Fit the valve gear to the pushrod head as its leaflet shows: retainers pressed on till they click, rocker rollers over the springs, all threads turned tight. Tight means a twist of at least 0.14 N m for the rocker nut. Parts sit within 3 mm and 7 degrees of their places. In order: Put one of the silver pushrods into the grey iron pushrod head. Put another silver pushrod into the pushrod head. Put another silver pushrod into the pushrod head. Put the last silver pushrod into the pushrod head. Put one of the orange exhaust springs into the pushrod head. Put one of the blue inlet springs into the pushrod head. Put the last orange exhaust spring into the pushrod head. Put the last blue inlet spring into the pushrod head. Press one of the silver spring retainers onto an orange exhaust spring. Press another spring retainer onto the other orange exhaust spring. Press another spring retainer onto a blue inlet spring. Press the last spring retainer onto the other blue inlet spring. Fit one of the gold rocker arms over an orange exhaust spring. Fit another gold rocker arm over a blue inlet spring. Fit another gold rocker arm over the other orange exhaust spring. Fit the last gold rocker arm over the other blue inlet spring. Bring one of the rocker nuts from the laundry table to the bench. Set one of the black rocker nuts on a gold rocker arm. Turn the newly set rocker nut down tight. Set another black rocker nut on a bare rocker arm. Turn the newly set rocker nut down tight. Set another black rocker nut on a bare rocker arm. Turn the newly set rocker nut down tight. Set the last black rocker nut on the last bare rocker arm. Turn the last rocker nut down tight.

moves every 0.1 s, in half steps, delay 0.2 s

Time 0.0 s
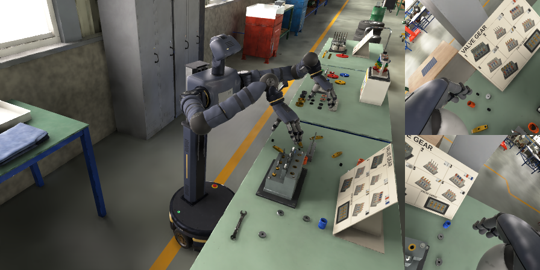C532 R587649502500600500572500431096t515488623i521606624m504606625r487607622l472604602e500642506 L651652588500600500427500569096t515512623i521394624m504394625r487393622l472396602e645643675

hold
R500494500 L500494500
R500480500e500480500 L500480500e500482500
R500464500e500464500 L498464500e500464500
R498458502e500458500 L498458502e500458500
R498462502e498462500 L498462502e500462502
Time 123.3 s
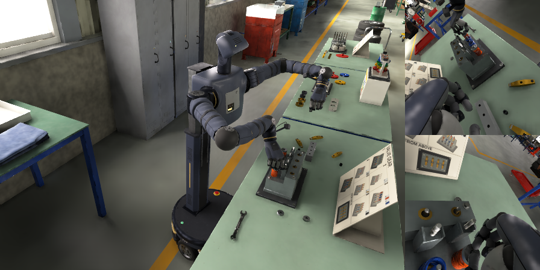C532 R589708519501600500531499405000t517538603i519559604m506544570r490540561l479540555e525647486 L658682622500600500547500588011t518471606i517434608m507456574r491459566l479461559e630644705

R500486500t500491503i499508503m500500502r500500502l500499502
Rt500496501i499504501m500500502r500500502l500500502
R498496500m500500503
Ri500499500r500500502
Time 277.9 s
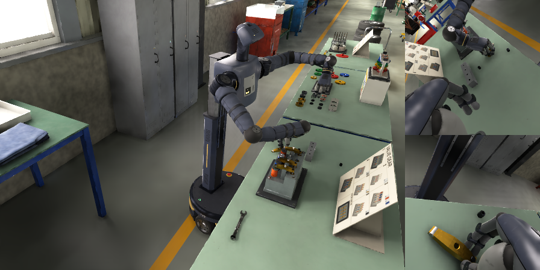C532 R624737608500600500459500591013t515533624i524561626m506559625r490541565l479539559e565685558 L688682681500600500546500589032t515477624i524429626m506429625r490460566l478461559e658647764

R499434494500502500500t502518494r500500497
R499410490500504500500r500500497l500500498
R499396478500506500500i498489496r500500497l500500498
R497390461500512500500e487446470
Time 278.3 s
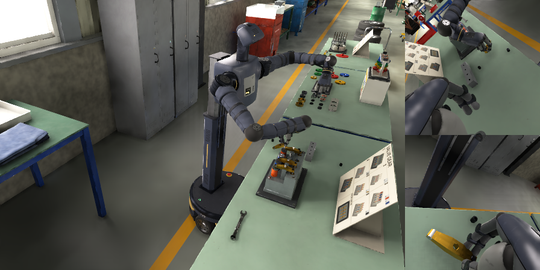C532 R624727607501600500460501592012t514533625i524561626m506559625r490540561l479539555e566681556 L688682681500600500546500589032t515477624i524429626m506429625r490460566l478461559e658647764

R493396441500520502500r500501497l500501498e476444467
R491406422502524502500e464454467 L498500500
R491426406502530500500e455462468
R491446392500534500500t503518494r500501498l500501498e447466469
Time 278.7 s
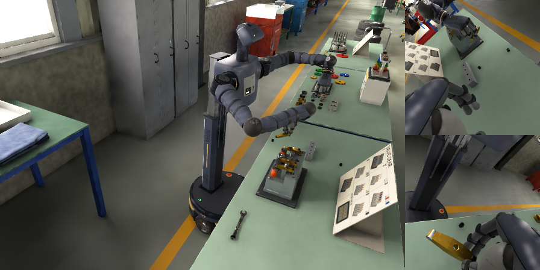C532 R623703597500600499471501596012t514533625i523561626m506559625r490541558l479540553e562670549 L688682681500600500546500589032t515477624i524429626m506429625r490460566l478461559e658647764

R490462384500536502500e443470473
R488474380500538502500
R489484378500540500500r500502499
R489486378498540500500
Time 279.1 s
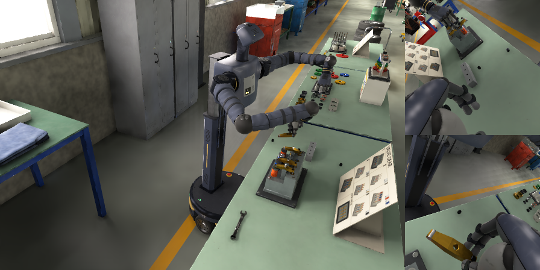C532 R621692573500600500498500600012t514533625i523561626m506559625r490542556l478541551e551662543 L688682681500600500546500589032t515477624i524429626m506429625r490460566l478461559e658647764

R490488384498536500500
R490488396500534500500
R493500423500526502500
R498520453498514502500
